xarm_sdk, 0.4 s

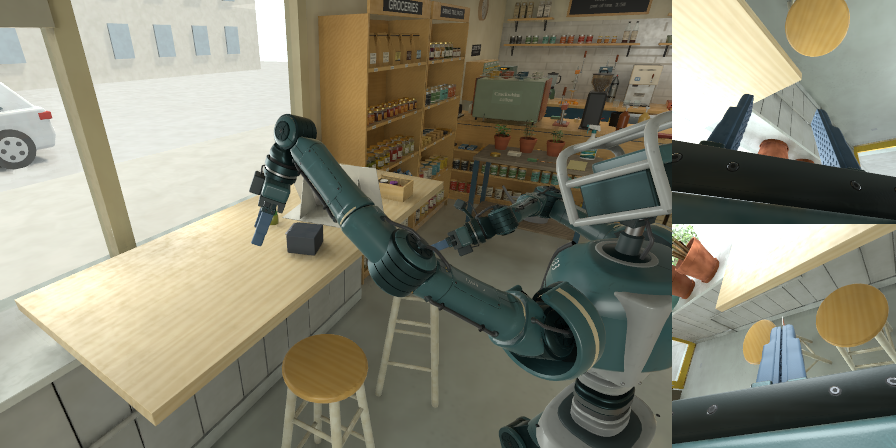R 416 133 1223, 56 68 -47, 52 -73 -44, 0. L 457 578 1398, 18 35 -92, -89 46 0, 62. Base. Camera -203 830 1739, 75 -50 -43, -56 -83 -1
right.set_servo_cartesian([415.8, 132.7, 1223.1, -137.0, -49.8, 0.0])
right.set_gripper_position(1)
left.set_servo_cartesian([457.0, 577.8, 1397.9, -179.8, 23.4, -117.4])
left.set_gripper_position(480)
base.move(0.0, 0.0, 0.0)

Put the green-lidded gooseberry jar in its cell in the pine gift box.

right.set_servo_cartesian([417.4, 132.9, 1222.4, -137.0, -49.7, 0.0])
right.set_gripper_position(0)
left.set_servo_cartesian([458.7, 578.2, 1396.8, -180.0, 23.3, -117.4])
base.move(96.7, -19.9, -7.8)
